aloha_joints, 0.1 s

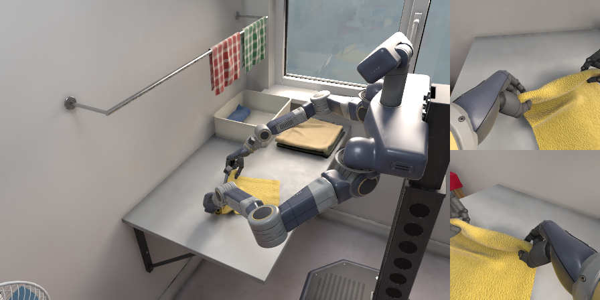R joints 34 72 -102 68 88 -26 31, 613 -50 796, -9 52 -85, 98 18 0, 2, tips 15 35 123, 16 59 124, 7 45 63, -10 43 56, -22 42 51. L joints 47 78 -108 79 80 -31 56, 585 141 797, -9 -55 -83, -98 -11 17, 2, tips 15 -35 123, 16 -60 124, 7 -45 63, -10 -41 57, -22 -42 51. Torso joints 518. Base. Camera 30 1098 1808, 39 -73 -56, -90 -43 -7
[0.817, 1.355, -1.882, 1.384, 1.392, -0.533, 0.981, 0.02, 0.015, -0.035, 0.123, 0.016, -0.060, 0.124, 0.007, -0.045, 0.063, -0.010, -0.041, 0.057, -0.022, -0.042, 0.051, 0.590, 1.257, -1.782, 1.195, 1.544, -0.447, 0.546, 0.02, 0.015, 0.035, 0.123, 0.016, 0.059, 0.124, 0.007, 0.045, 0.063, -0.010, 0.043, 0.056, -0.022, 0.042, 0.051, 0.518, 0.000, 0.000, 0.000]

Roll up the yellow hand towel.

[0.822, 1.355, -1.882, 1.390, 1.383, -0.528, 0.986, 0.00, 0.015, -0.041, 0.121, 0.017, -0.054, 0.122, 0.007, -0.045, 0.063, -0.010, -0.043, 0.056, -0.021, -0.042, 0.051, 0.592, 1.256, -1.780, 1.196, 1.546, -0.448, 0.541, 0.00, 0.016, 0.043, 0.121, 0.017, 0.053, 0.122, 0.007, 0.044, 0.063, -0.010, 0.044, 0.056, -0.021, 0.041, 0.052, 0.518, 0.000, 0.000, 0.000]
